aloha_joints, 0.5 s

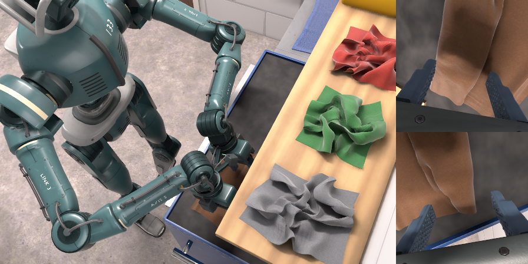R joints 70 33 -74 95 58 -87 -32, 544 -141 447, 32 -2 -95, 95 1 32, 73. L joints 69 12 -79 88 45 -89 -18, 529 -6 430, 42 1 -91, -91 1 -42, 66. Torso joints 499. Base. Camera 736 -403 1417, -34 39 -86, 86 49 -12
[1.204, 0.203, -1.372, 1.537, 0.790, -1.554, -0.316, 0.60, 1.230, 0.581, -1.291, 1.660, 1.011, -1.522, -0.560, 0.67, 0.499, 0.000, 0.000, 0.000]

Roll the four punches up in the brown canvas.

[1.222, 0.154, -1.311, 1.334, 0.957, -1.575, -0.473, 0.74, 1.228, 0.488, -1.293, 1.497, 1.093, -1.554, -0.629, 0.73, 0.499, 0.000, 0.000, 0.000]
